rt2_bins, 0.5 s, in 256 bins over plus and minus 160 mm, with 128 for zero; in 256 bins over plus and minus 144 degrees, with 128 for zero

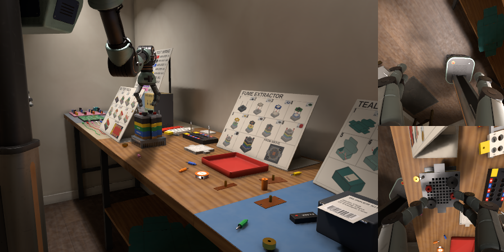R 577 -226 205, 0 0 -100, 63 -77 0, 49, tips 0 -34 145, 12 32 146, -12 32 146. L 367 308 222, 0 0 -100, 0 -100 0, 126, tips 0 75 145, 12 -74 147, -12 -74 147. Base. Camera -796 -615 350, 97 13 -18, 14 -99 0

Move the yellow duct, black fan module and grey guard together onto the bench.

0 128 128 128 128 128 128 15 128 98 128 128 158 129 128 158 128 128 128 128 128 128 128 0 128 128 128 128 128 128 128 128 128 128 128 128
